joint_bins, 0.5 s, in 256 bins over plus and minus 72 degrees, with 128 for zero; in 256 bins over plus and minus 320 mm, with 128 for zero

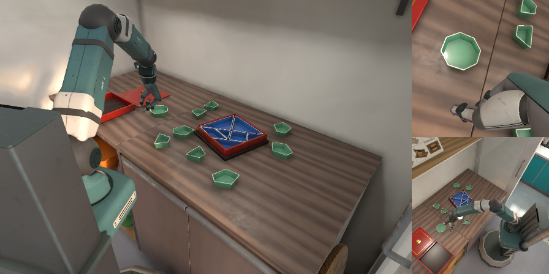R joints -7 39 86 55 61, 603 102 91, -36 49 -80, 47 -65 -60, 0, tips 50 40 121, 21 52 125, 5 40 64. Torso joints 543. Base. Camera -333 -409 640, 81 20 -56, 25 -97 1

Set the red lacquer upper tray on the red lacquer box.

106 146 96 142 128 0 128 128 128 128 128 128 128 128 128 128 128 128 128
